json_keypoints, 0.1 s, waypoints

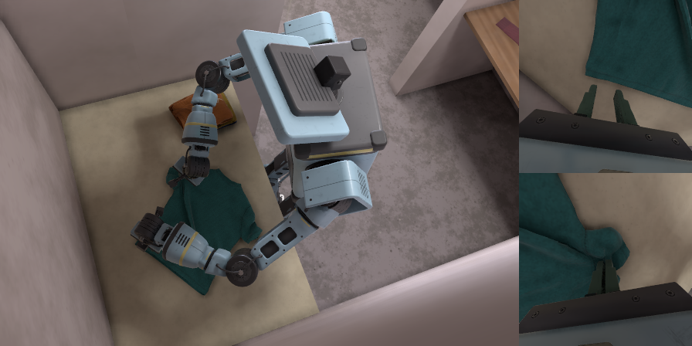R 437 -3 28, 28 -23 -93, 70 -61 36, 3. L 561 270 92, 13 2 -99, -79 61 -9, 32. Base. Camera 381 623 1670, -13 -35 -93, -99 10 11
{"right": {"points": [403.9, 24.6, 139.9, 429.4, 3.6, 24.0, 445.3, -10.2, 32.1]}, "left": {"points": [545.0, 267.5, 210.6, 540.6, 285.7, 89.2, 581.5, 254.1, 94.1]}, "base": [0.0, 0.0, 0.000]}

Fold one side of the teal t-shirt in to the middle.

{"right": {"points": [407.4, 23.0, 140.5, 433.2, 0.7, 25.0, 447.2, -11.5, 32.3]}, "left": {"points": [545.2, 268.1, 210.3, 540.9, 286.3, 88.9, 581.7, 254.7, 93.8]}, "base": [0.0, -0.1, 0.000]}
